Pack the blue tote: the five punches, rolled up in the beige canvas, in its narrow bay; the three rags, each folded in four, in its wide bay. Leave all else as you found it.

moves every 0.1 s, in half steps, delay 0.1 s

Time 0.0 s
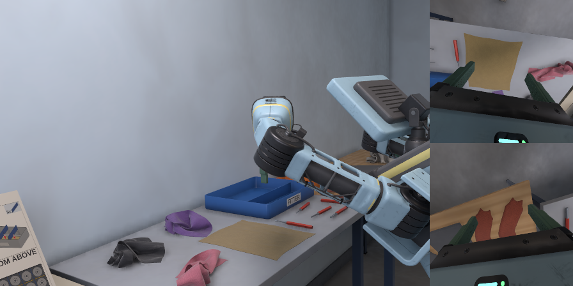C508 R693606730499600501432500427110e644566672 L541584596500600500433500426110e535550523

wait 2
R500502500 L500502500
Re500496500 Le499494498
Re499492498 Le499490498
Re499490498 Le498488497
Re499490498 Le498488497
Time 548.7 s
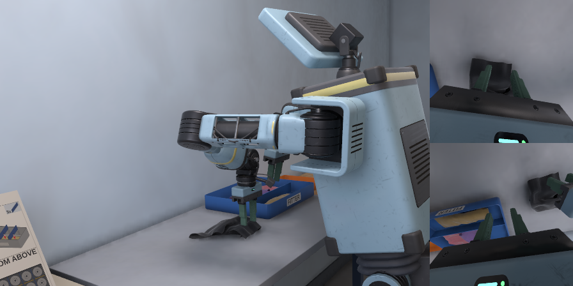C508 R546601662484598512439500420039e610541708 L520627625500600500437500422042e484540565

L500504500
L498514501
L501526502500498500500
L501534502
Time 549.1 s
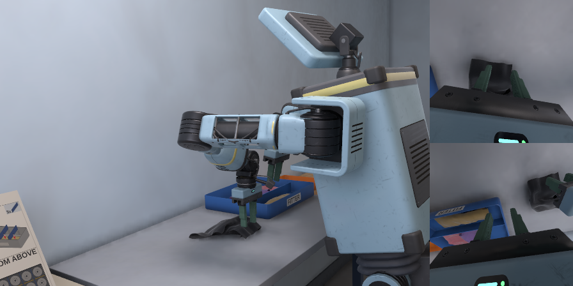C508 R546601662484598512439500420039e610541708 L520629625500600500437500422042e485541565

L501534504500496500500
L501532504
L501530502501498502500
L500520500
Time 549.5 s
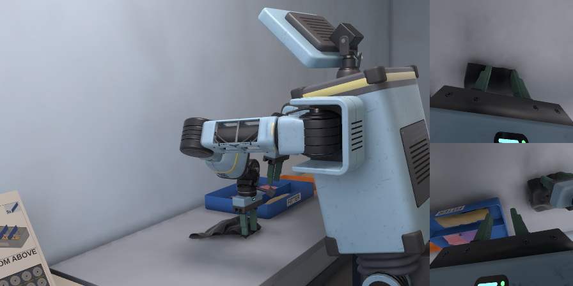C508 R546601662484598512440500420039e610541708 L520636626500600500439500421042e486545567

hold
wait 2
L500502500
L500504500
L500506500
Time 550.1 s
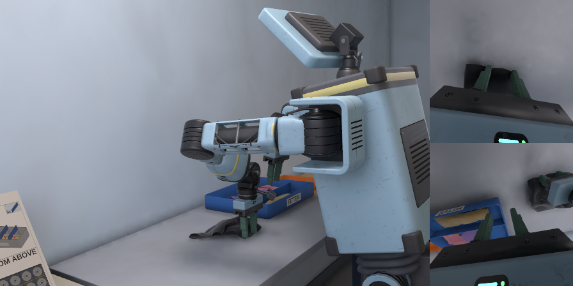C508 R546601662484598512440500420039e610541708 L520638626500600500439500421042e486547567

L500506500
hold
R500500500
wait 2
L500506500
L501506502499500498490
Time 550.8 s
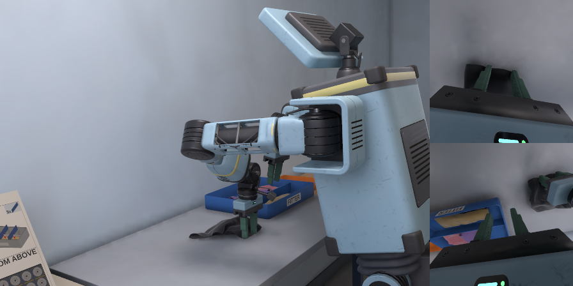C508 R546601662484598512440500420039e610541708 L520638626499600500439500421042e486547568

L502506503
L505506506500500500490
L506506508500500500490
L508506507502500499490
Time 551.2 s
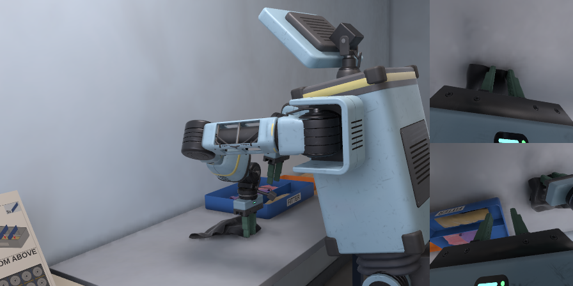C508 R546601662484598512440500420039e610541708 L520638626499600500439499421024e487547569

L507506505502500499490
L505506503499500498493
L502506503499500498494
L501504502
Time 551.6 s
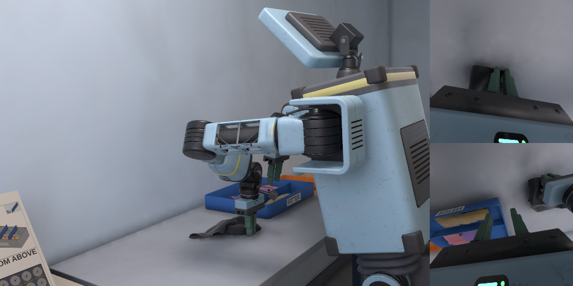C508 R546601662484598512440500420039e610541708 L522638628500600500439500421006e487548570

hold
L500506500
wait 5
L500504500
hold
L500506500
L500506500500500500495
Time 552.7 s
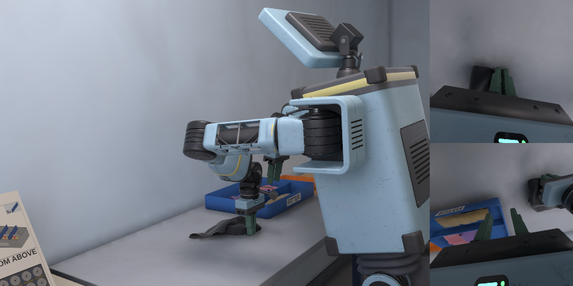C508 R546601662484598512440500420039e610541708 L522638628500600500439500421005e487548570

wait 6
L500504500
hold
hold
L500480497
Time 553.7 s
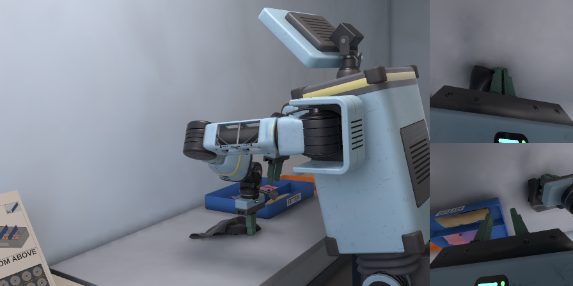C508 R546601662484598512440500420039e610541708 L522638628500600500439500421003e487548570

L499458496
R500500500 L498444497500498500500
L498442494
L496436488
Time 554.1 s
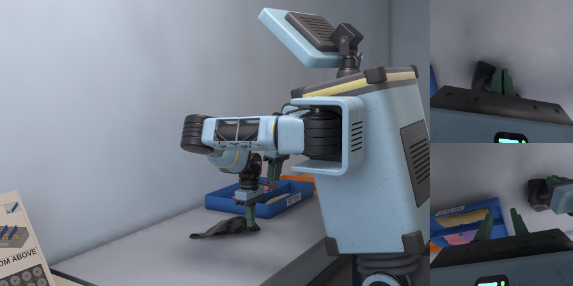C508 R546601662484598512440500420039e610541708 L522629627500600500440500420003e486543568

L495428484
L489424473
R502500499500498500500 L486422466e487448457
L481424459e486448447
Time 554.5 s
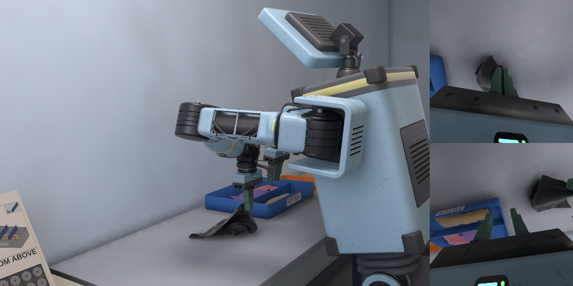C508 R546601662484598512440500420039e610541708 L520613623500600500440500420003e483534562

L480432455e487456444
R500502500 L477450452
L474470451
R496500495499502498500 L472484448
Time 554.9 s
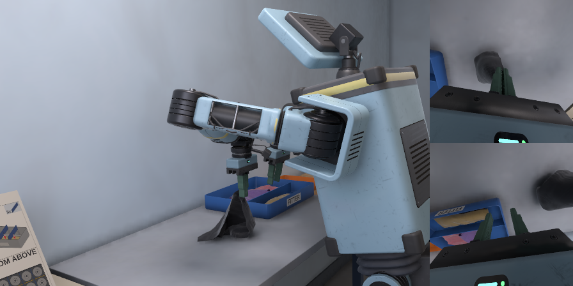C508 R547601662484598512440500420039e611542708 L515600613500600500440500420003e480525550

R496504488496504495503 L470500442
R494508482495504494500 L466508435
R489512476495504494500 L463510430498500501500e494504421
R482514468496504495500 L460512427e498504417
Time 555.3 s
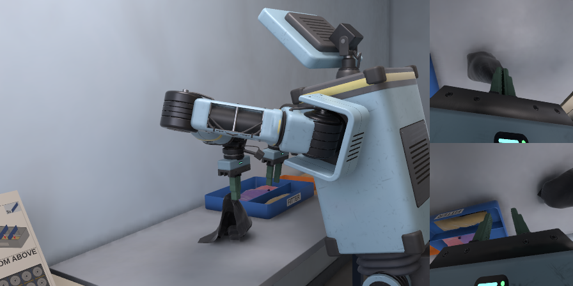C508 R545602659488599509438500421042e608542707 L509600600500600500440500420003e478525535

R477516462496504495500 L459514428e502510415
R475522456495504494500 L461518431e504516421
R472522451495504494500 L465518439
R469524445495504494500 L467522445
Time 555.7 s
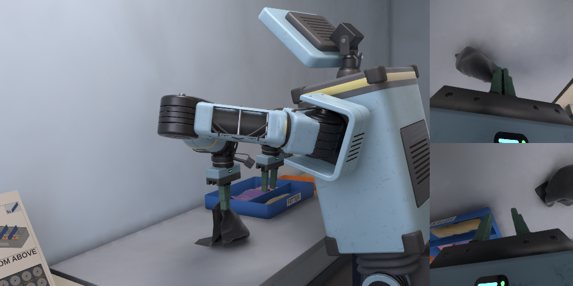C508 R540606650492599507436500423042e598544703 L500603584500600500440500420003e478527516

R467522442493504495500 L469528451
R465526439493504495500 L471536454
R462528436496504495500 L474542457
R461528434496502495500 L475546461
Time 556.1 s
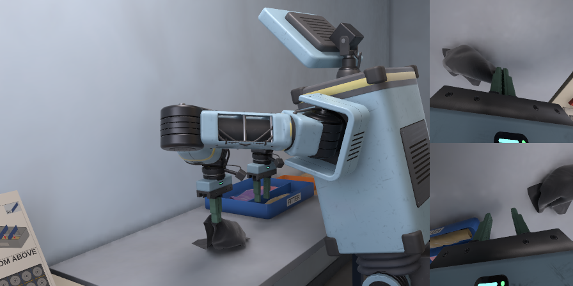C508 R533611637497600503434500425042e586549695 L494610574500600500440500420003e480532503

R464528434495502494500 L476548466
R478516459 L484530480
R493506488 L495510494
hold
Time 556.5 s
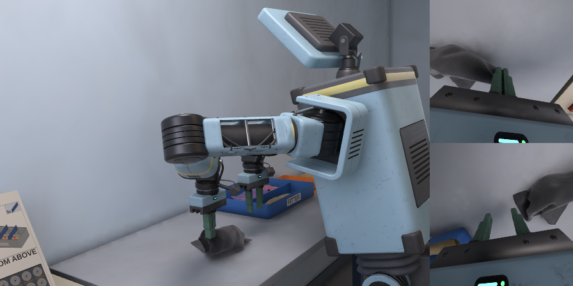C508 R526616626501600501433501426042e575553685 L490618568500600500440500420003e482537496

hold
hold
hold
hold
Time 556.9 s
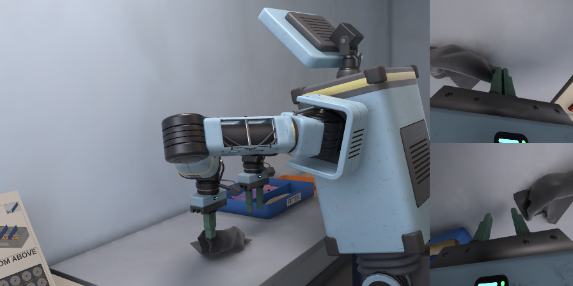C508 R526616627500600500433500426042e575553685 L490618568500600500440500420003e482537496

R502498503 L502494503
R513496513 L513468513e497480510
R526492523 L526440523e496468518
R531492529498502501500 L534430527e496466521
